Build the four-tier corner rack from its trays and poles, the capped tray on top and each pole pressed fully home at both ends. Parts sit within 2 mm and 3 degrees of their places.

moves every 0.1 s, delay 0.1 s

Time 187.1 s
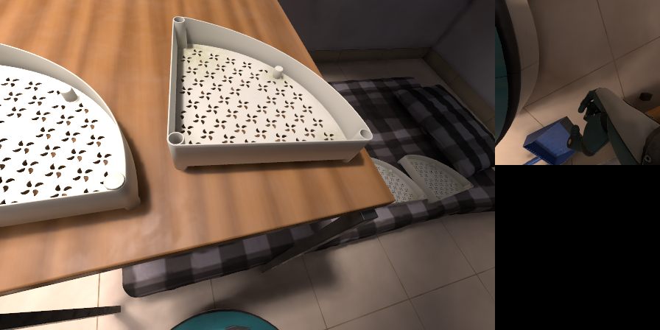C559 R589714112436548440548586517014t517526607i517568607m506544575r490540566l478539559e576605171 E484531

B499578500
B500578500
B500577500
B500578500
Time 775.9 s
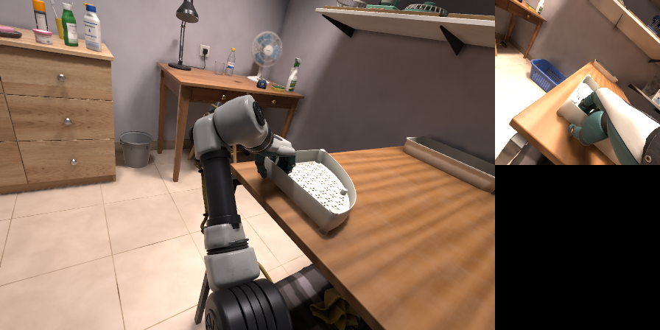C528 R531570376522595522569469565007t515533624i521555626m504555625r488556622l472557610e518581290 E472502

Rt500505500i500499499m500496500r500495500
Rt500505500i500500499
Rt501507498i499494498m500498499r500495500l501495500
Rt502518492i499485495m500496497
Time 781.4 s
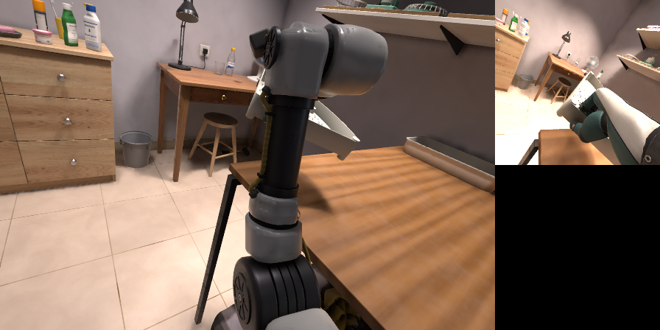C528 R519531369486590542497458590000t516538623i521550626m503548624r487546621l473547609e526570295 E472502

R500480496501500500500e504483493
R500479497501500500500e504481492
R500476498e505477491
R500475498e505474491
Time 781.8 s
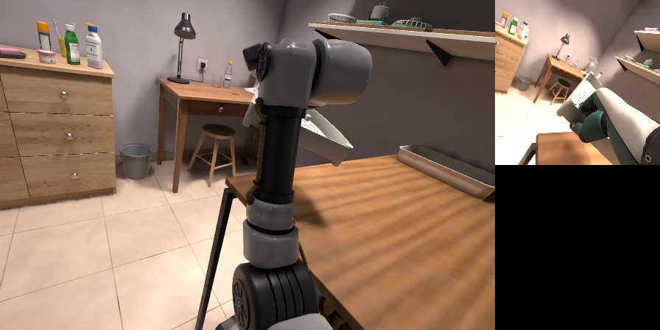C525 R515534374485589542496457590000t516538623i521550626m503548624r487545621l473547609e524571298 E472502

R499471498501500500500e504470491
R499470498e504470491
R499472499e504471491
R500476499e504474491
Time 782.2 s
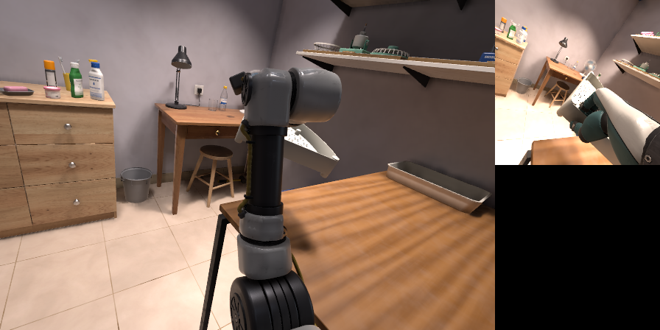C522 R510538382484589542495457590000t516538623i521550626m503548624r487545621l473547609e520574303 E472502

R500478499e504475491
R500476498e504474491
R499477498e504475491
R499478498e504475491
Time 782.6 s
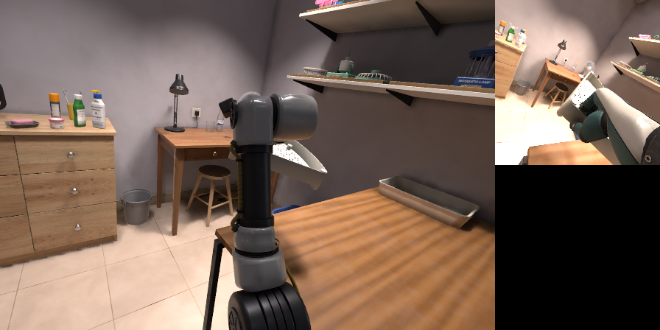C518 R505543389484589542494457590000t516538623i521550626m503548624r487545621l473547609e518577306 E472502

R499477499e504474491
R500474499e504472492
R499476499e504473492
R499476498e504473492
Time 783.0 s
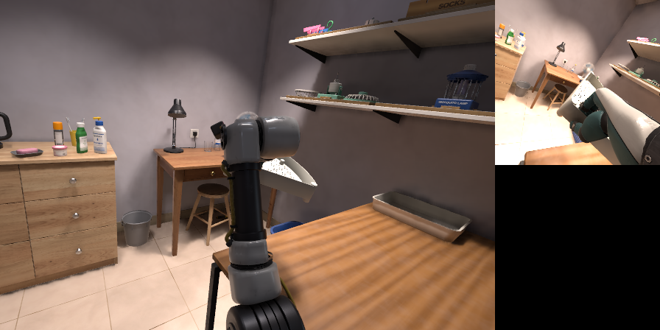C515 R500547396483589542493457590000t516538623i521550626m503548624r487545621l473547609e515579310 E472502

R499477498e504473492
R500476498e504473493
R499477499e504473493
R499476499e503472493
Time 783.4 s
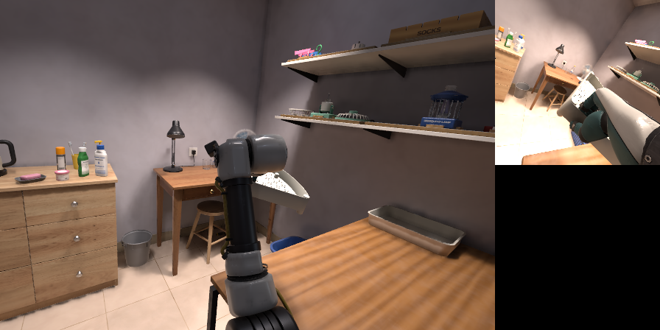C512 R495551403483589542493457590000t516538623i521550626m503548624r487545621l473547609e512580314 E472502

R499475499e503471493
R500475498e503471494
R499477498e503472494
R499475499e503470494
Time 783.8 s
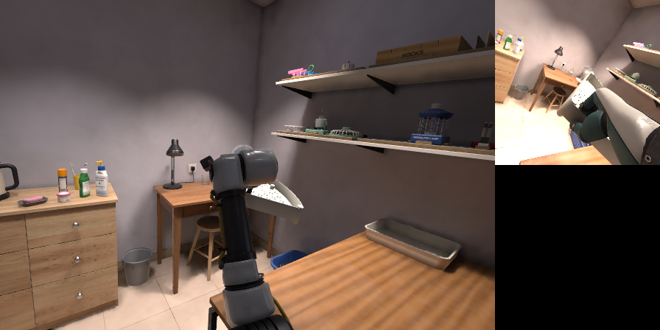C509 R491554409483589542492457590000t516538623i521550626m503548624r487545621l473547609e510581317 E472502

R499475499e503470495
R500475499e503471495
R500475498e503471495
R499476498e503471495
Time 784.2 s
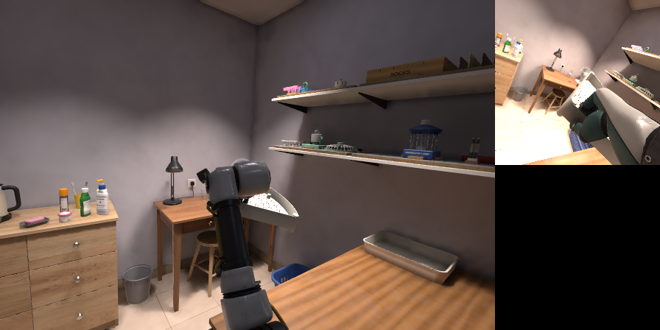C507 R488556415483589541492457590000t516538623i521550626m503548624r487545621l473547609e508581320 E472502

R499476498500500499500e502471496
R499477499e502472496
R500477499e503473497
R499477499e503474496
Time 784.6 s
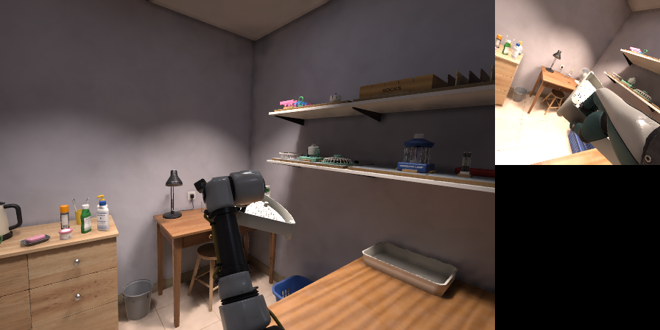C505 R485558419483590541491457590000t516538623i521551626m503548624r487545621l473547609e506580322 E472502

R499476498e503473496
R499475498e502472497
R500477498e503474497
R500480499e503476497
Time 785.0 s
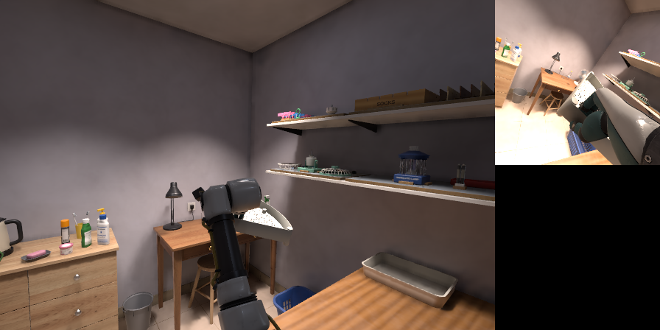C504 R483560423483590541491457590000t516538623i521551626m503548624r487545621l473547609e505580324 E472502

R500484499e502481498
R499488499e502486499
R499492498
R499494498
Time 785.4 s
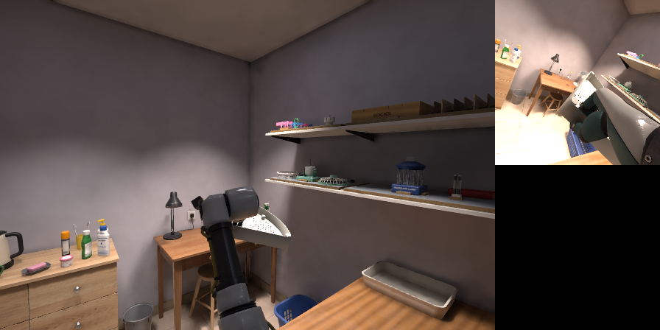C503 R482563425483590541491457590000t516538623i521551626m503548624r487545621l473547609e504582325 E472502

hold
hold
hold
hold
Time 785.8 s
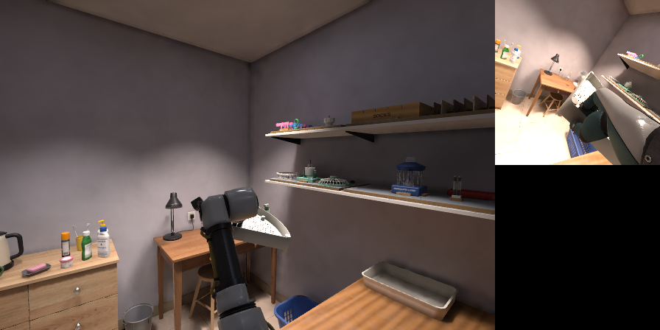C503 R482562425483590541491457590000t516538623i521551626m503548624r487545621l473547609e504582325 E472502

hold
B499499496
B499498489
B498497482
B497495475
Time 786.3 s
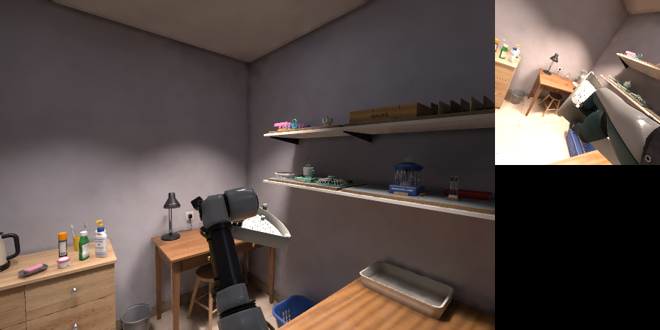C503 R482562425483590541491457590000t516538623i521550626m503548624r487545621l473547609e506582325 E472502

R501497498500500500500 B495494469
B494493463
B494492456
B493491450
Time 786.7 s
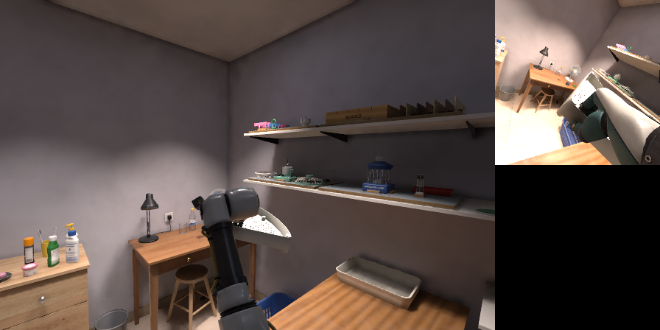C503 R482562425483590540492458590000t516538623i521550626m503548624r487545621l473547609e507582325 E472502

R499497498 B492490445
B491489440
B491488434
B490487430
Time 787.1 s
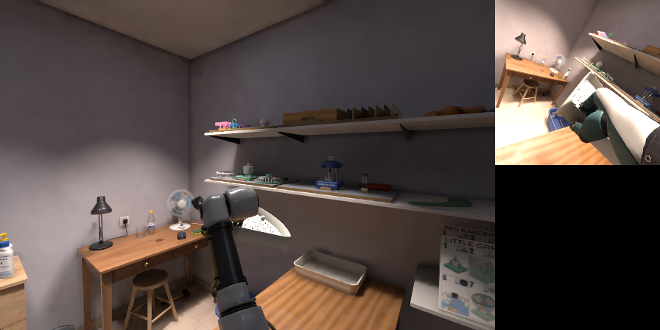C503 R482562425483590540491458590000t516538623i521551626m503548624r487545621l473547609e508582325 E472502

B489486426
B488486423
B488486419
B488485417
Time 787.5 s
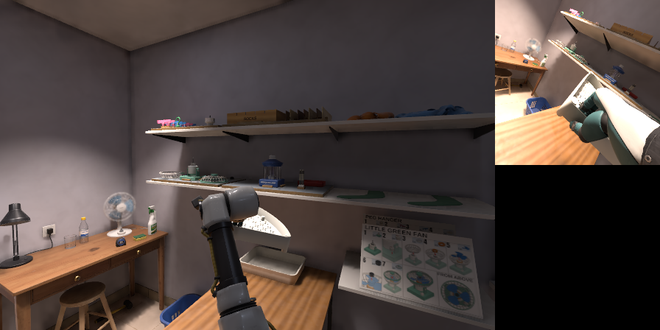C503 R482562425483590540491458590000t516538623i521551626m503548624r487545621l473547609e508582324 E472502

B487485414
B487485413
B487485413
B487484412
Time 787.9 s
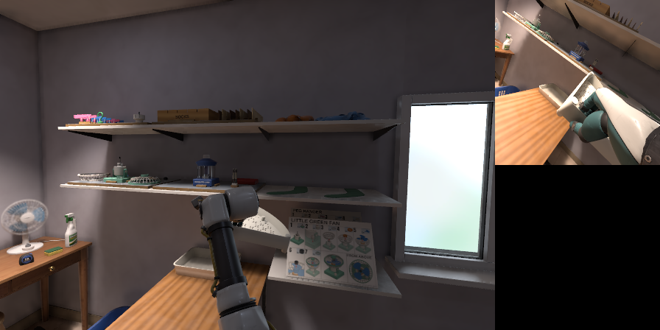C503 R482562425483590540491458590000t516538623i521551626m503548624r487545621l473547609e508582325 E472502

B487484412
B487484414
B487484414
B488485417
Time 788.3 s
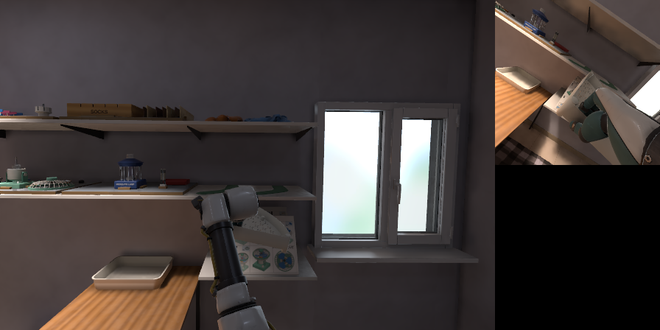C503 R482562425483590540491458590000t516538623i521551626m503548624r487545621l473547609e508582325 E472502

B488486419
B488486421
B489487425
B490487428
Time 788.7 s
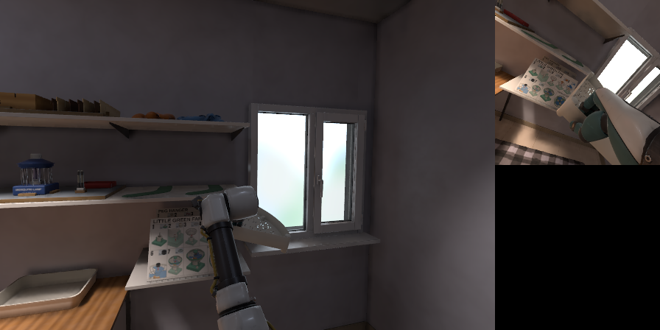C503 R482562425483590540491458590000t516538623i521550626m503548624r487545621l473547609e508582325 E472502

B490488433
B491488438
B492490443
B493491448
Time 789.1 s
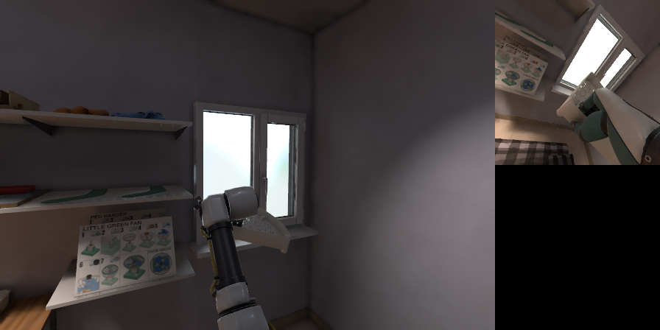C503 R482562425483590540491458590000t516538623i521551626m503548624r487545621l473547609e506582325 E472502

B493492454
B494492461
B495494467
B496495473
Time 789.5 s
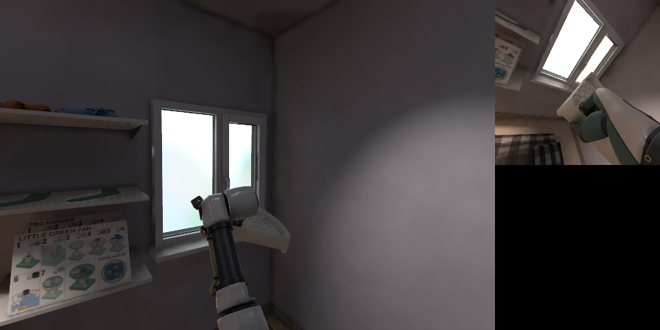C503 R482562425483590540491458590000t516538623i521551626m503548624r487545621l473547609e505582325 E472502

B498496481
B499497487
hold
hold
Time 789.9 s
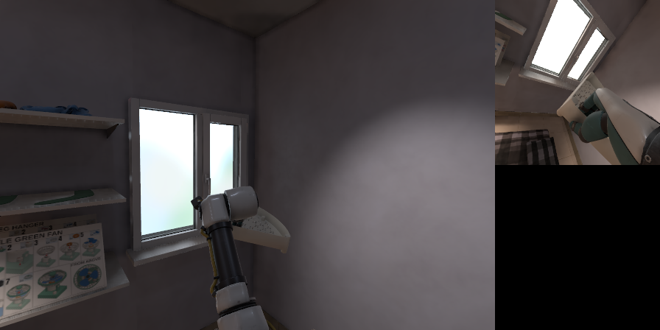C503 R482562425483590540492458590000t516538623i521551626m503548624r487545621l473547609e504582325 E472502

hold
hold
hold
hold
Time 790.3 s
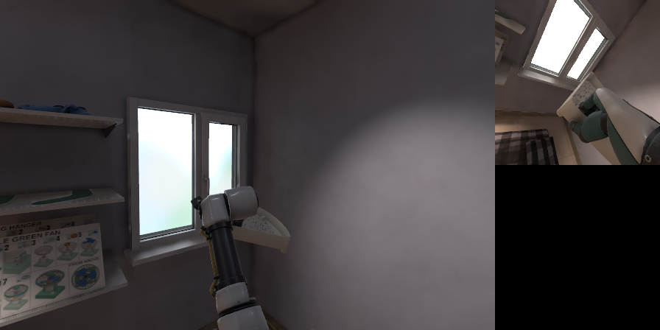C503 R482562425483590540491458590000t516538623i521551626m503548624r487545621l473547609e504582325 E472502

hold
hold
hold
E499505
E497526
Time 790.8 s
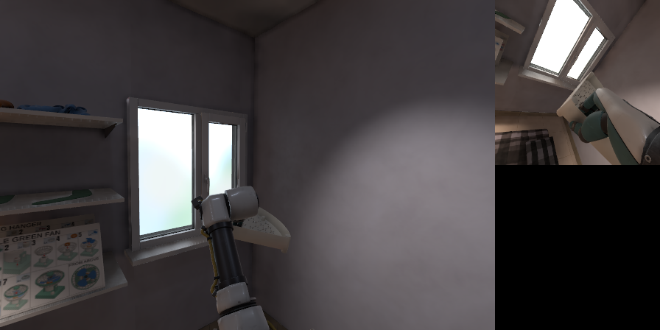C503 R482562425483590540491458590000t516538623i521551626m503548624r487545621l473547609e504582325 E472502

E493559
E488592
E485614
E484617
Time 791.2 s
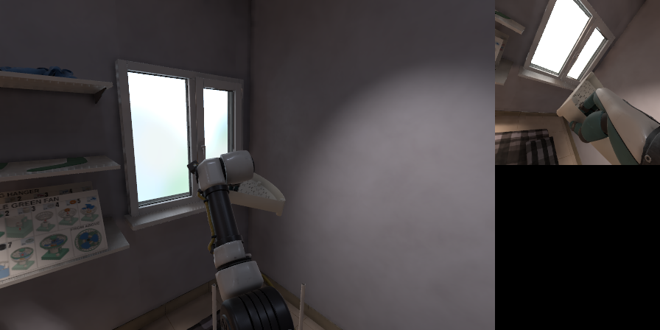C517 R476556424482590540489458590000t516538623i521551626m503548624r487545621l473547609e501576325 E470516

E487601
E491568
hold
hold
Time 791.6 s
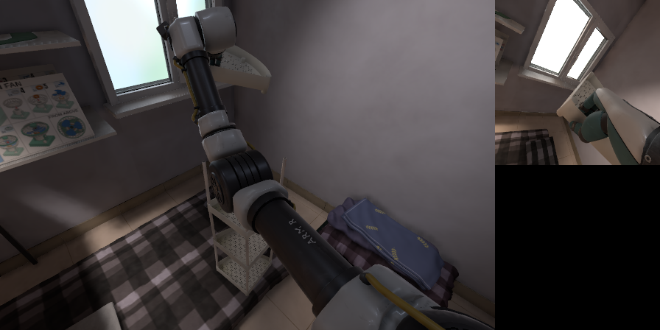C540 R466547425480590539484458589000t516538623i521551626m503548624r487545621l473547609e496567327 E467539

hold
hold
hold
hold
R502502499499497499500
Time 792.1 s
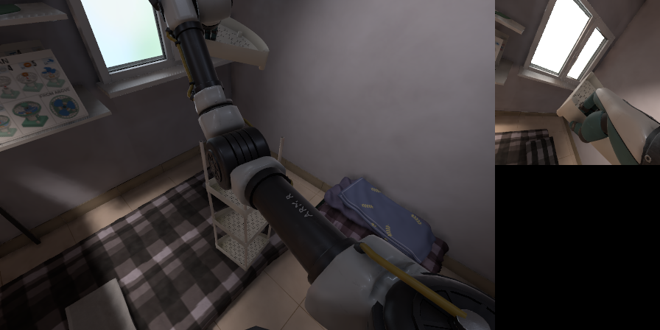C542 R465546425480590539484458589000t516538623i521551626m503548624r487545621l473547609e496566327 E467541

R504507500498494499500
R509512501496490498500
R513517500494487497500
R520522500493485497500
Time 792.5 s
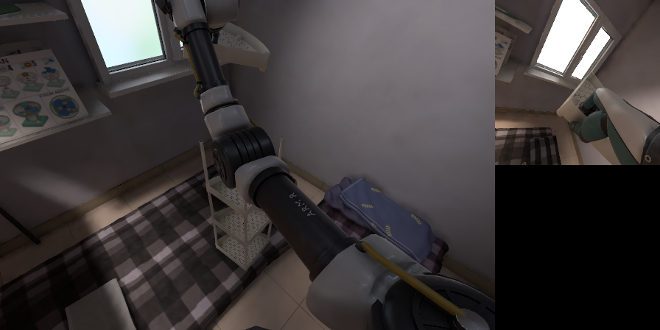C542 R468551425478592532474463589000t516538623i521550626m503548624r487545621l473547609e501566330 E467541

R524525499493484496500
R528527497492484496500
R529528494492484496500
R531530492492483496500
